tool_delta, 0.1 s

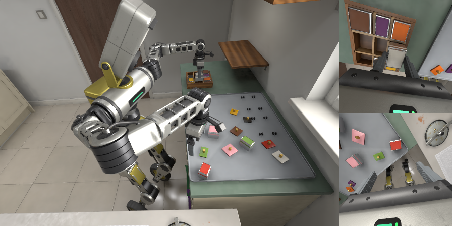R 64 546 424, 0 100 0, -45 0 -89, 110. L 162 653 1113, 0 100 0, -3 0 -100, 45. Base. Camera 753, -6 67 74, 100 8 0

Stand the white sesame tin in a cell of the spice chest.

R500500500 L499500503500500500490 B500500500
